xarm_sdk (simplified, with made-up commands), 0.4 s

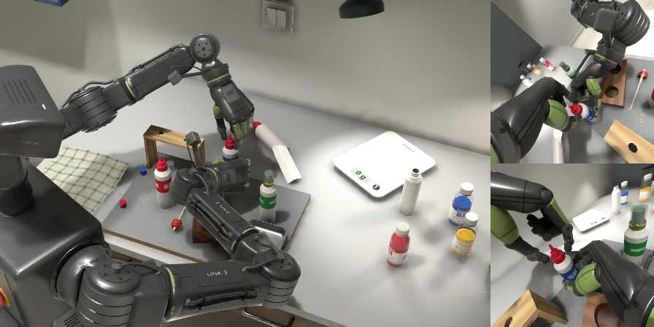R 561 20 89, 56 63 -53, 75 -66 0, 19, tips 15 23 124, 15 69 125, 6 45 63, -10 43 56, -22 42 51. L 563 24 157, -1 -1 -100, 10 100 -1, 16, tips 15 -25 124, 15 -70 125, 6 -43 74, -10 -40 66, -22 -39 60. Base. Camera -291 -846 1187, 53 51 -67, 69 -72 0
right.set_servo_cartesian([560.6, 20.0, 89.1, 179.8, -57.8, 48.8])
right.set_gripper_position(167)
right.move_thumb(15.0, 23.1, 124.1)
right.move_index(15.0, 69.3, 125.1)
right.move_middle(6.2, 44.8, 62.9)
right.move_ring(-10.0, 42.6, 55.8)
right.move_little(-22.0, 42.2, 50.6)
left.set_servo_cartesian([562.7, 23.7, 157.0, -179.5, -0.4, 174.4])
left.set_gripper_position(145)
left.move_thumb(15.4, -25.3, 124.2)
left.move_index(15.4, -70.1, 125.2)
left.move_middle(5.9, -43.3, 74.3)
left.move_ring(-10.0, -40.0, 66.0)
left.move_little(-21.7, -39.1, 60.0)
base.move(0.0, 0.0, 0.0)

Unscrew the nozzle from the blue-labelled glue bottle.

right.set_servo_cartesian([560.4, 20.0, 89.2, 179.8, -57.8, 48.9])
right.set_gripper_position(35)
right.move_thumb(16.4, 42.1, 119.2)
right.move_index(17.6, 51.1, 120.2)
right.move_middle(6.2, 44.9, 62.9)
right.move_ring(-10.4, 42.1, 56.5)
right.move_little(-21.6, 42.2, 50.4)
left.set_servo_cartesian([562.7, 24.0, 152.2, -179.6, -0.4, 174.4])
left.set_gripper_position(68)
left.move_thumb(15.5, -30.8, 124.3)
left.move_index(15.5, -63.1, 125.3)
left.move_middle(5.8, -43.4, 74.5)
left.move_ring(-10.1, -40.1, 65.4)
left.move_little(-21.5, -39.1, 60.1)
